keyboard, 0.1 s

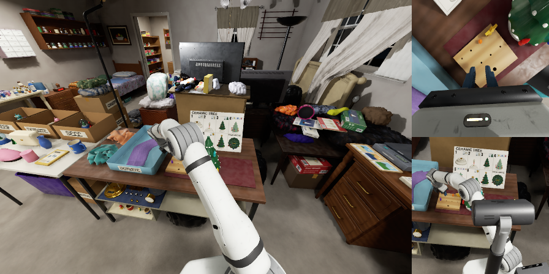R -206 599 662, 25 94 23, 71 -2 -71, 23. Camera 715, 0 57 82, 100 0 0

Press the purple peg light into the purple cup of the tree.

> a7 f12 w4 q2
